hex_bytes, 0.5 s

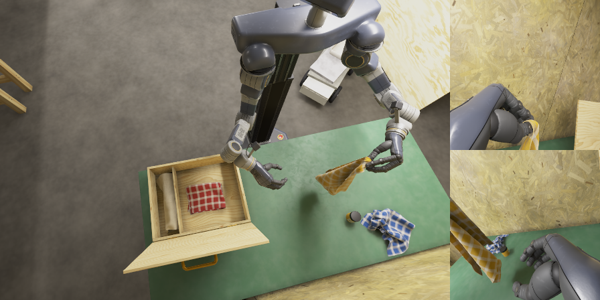R 230 958 296, 84 50 22, 25 1 -97, 36, tips 15 22 124, 21 73 125, 4 72 125, -13 73 122, -28 74 109. L 480 768 268, -81 42 -41, -23 42 88, 0, tips 16 -37 125, 21 -49 125, 5 -49 126, -12 -47 122, -27 -49 109. Base. Camera 2060, 0 92 39, 100 0 0

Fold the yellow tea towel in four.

800800800800800800A02800800800800800800800800800800800800800800800800800800800800800FFF800800800800800800800800800800800800800800800800800800
